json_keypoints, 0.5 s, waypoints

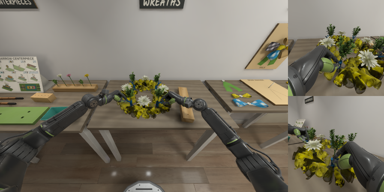R 567 -122 88, 14 70 -70, 83 30 47, 0, tips 14 41 123, 17 53 125, 7 44 70, -10 40 63, -21 40 56. L 579 124 89, 9 -72 -69, -99 2 -14, 0, tips 15 -41 124, 17 -53 125, 6 -43 68, -9 -40 61, -21 -40 55. Base. Camera 107 0 544, 75 0 -66, 0 -100 0
{"right": {"points": [550.0, -205.3, 172.3, 558.7, -124.7, 83.3, 575.3, -118.6, 92.7], "thumb": [14.1, 41.2, 123.4], "index": [17.1, 52.8, 125.2], "middle": [6.6, 43.6, 70.2], "ring": [-10.1, 40.3, 62.6], "little": [-21.1, 39.9, 56.3]}, "left": {"points": [568.5, 209.6, 171.9, 569.0, 123.8, 87.4, 588.8, 123.4, 90.3], "thumb": [15.4, -41.5, 124.1], "index": [16.6, -53.0, 125.5], "middle": [6.4, -43.3, 67.9], "ring": [-9.5, -40.5, 60.5], "little": [-20.9, -40.2, 55.0]}, "base": [0.0, 0.0, 0.000]}

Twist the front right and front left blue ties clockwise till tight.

{"right": {"points": [549.9, -205.5, 171.5, 558.1, -123.5, 83.8, 575.9, -119.2, 91.7], "thumb": [15.2, 43.2, 123.4], "index": [17.1, 50.0, 124.3], "middle": [6.6, 43.6, 67.1], "ring": [-10.1, 41.3, 60.1], "little": [-21.0, 40.6, 54.4]}, "left": {"points": [569.7, 209.4, 172.4, 572.2, 126.7, 84.9, 588.2, 119.4, 94.5], "thumb": [15.3, -45.4, 123.1], "index": [16.6, -49.4, 124.6], "middle": [6.4, -43.5, 67.6], "ring": [-10.0, -40.9, 59.2], "little": [-21.3, -40.5, 54.0]}}
